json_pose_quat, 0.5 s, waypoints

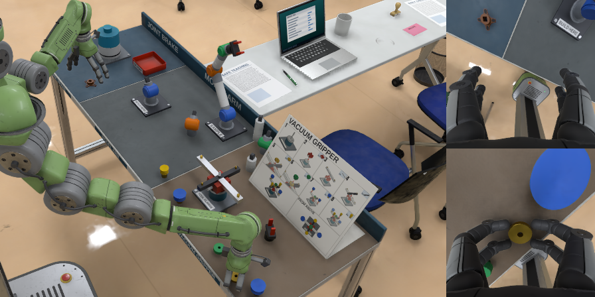R 557 -466 0, 0 0 -100, -70 -72 0, 31, tips 19 -23 131, 18 24 131, -18 23 130, -18 -23 130. L 440 475 186, 3 0 -100, 53 -85 1, 126, tips 18 74 147, 18 -74 147, -18 -74 147, -18 74 147. Base. Camera -2 -1156 1400, 40 60 -70, 87 -50 7
{"right": {"position": [0.557, -0.466, 0.000], "rotation": [0.000, -0.926, 0.376, 0.002], "gripper": 0.031, "thumb": [0.019, -0.023, 0.131], "index": [0.018, 0.024, 0.131], "middle": [-0.018, 0.023, 0.130], "ring": [-0.018, -0.023, 0.130]}, "left": {"position": [0.440, 0.475, 0.186], "rotation": [0.002, 0.962, 0.274, 0.013], "gripper": 0.126, "thumb": [0.018, 0.074, 0.147], "index": [0.018, -0.074, 0.147], "middle": [-0.018, -0.074, 0.147], "ring": [-0.018, 0.074, 0.147]}, "base": [0.000, 0.000, 0.000]}

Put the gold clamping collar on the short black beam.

{"right": {"position": [0.557, -0.466, 0.001], "gripper": 0.018, "thumb": [0.019, -0.018, 0.131], "index": [0.018, 0.015, 0.131], "middle": [-0.018, 0.014, 0.130], "ring": [-0.018, -0.015, 0.130]}}
